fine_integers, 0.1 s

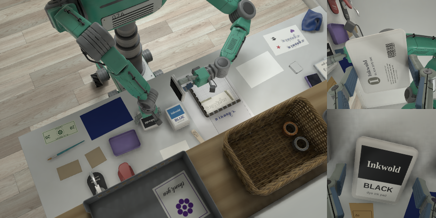R 490 -123 15, 0 0 -100, -9 -100 0, 102. L 498 24 208, 1 -100 1, 0 1 100, 82. Base. Camera 970 -370 1368, -33 23 -92, 48 87 4
49015,-12345,1461,-31365,1424,41,10227,49803,2432,20773,15653,78,6,8168,0,0,0

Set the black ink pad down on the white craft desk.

48984,-12298,3821,-30908,1403,28,10223,49803,2432,20787,15660,79,16,7112,-6,3,0
